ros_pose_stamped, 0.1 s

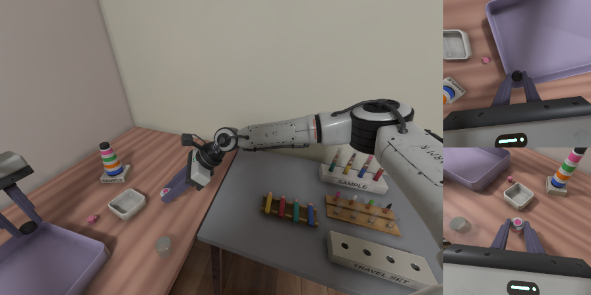R 570 -59 49, 25 66 -71, 93 -36 0, 35. L 574 262 93, 0 1 -100, -65 76 0, 27. Base. Camera 150 -39 483, 74 -36 -56, -43 -90 0
right_pose: {position: {x: 0.5704, y: -0.0591, z: 0.0495}, orientation: {x: -0.761, y: -0.525, z: -0.315, w: 0.215}}
right_gripper: {position: 0.0347}
left_pose: {position: {x: 0.5744, y: 0.2619, z: 0.0928}, orientation: {x: -0.349, y: 0.937, z: 0.002, w: 0.003}}
left_gripper: {position: 0.0275}
base: {forward: 0.0000, left: 0.0000, turn_left: 0.000}

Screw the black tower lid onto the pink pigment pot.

right_pose: {position: {x: 0.5581, y: -0.0538, z: 0.0488}, orientation: {x: -0.702, y: -0.599, z: -0.290, w: 0.252}}
right_gripper: {position: 0.0251}
left_pose: {position: {x: 0.5697, y: 0.2018, z: 0.0933}, orientation: {x: -0.446, y: 0.895, z: 0.001, w: 0.001}}
left_gripper: {position: 0.0179}
